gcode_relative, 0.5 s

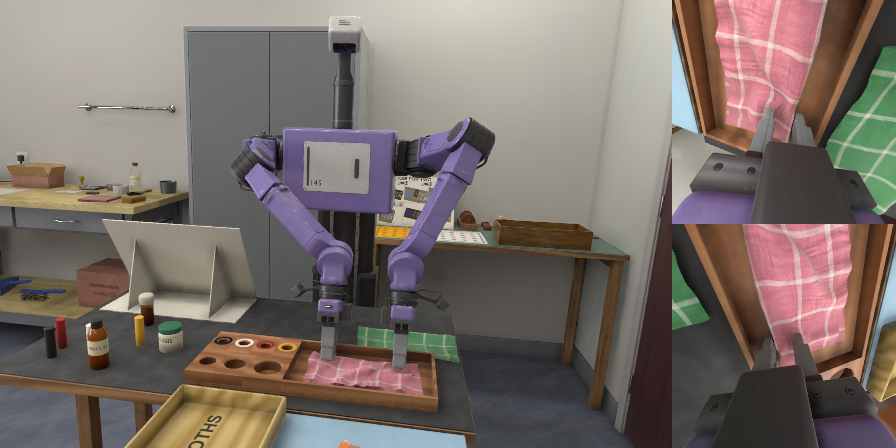R 532 72 30, 27 1 -96, 96 3 27, 28. L 528 231 29, 27 1 -96, -96 -2 -27, 28. Base. Camera 1502 260 533, -96 -18 -20, -19 98 3

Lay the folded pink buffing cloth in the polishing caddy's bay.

T1 G91 G1 X11.5 Y-0.7 Z20.2 A0.1 B-2.1 C0.0 S28.2
T2 G91 G1 X13.9 Y0.9 Z19.9
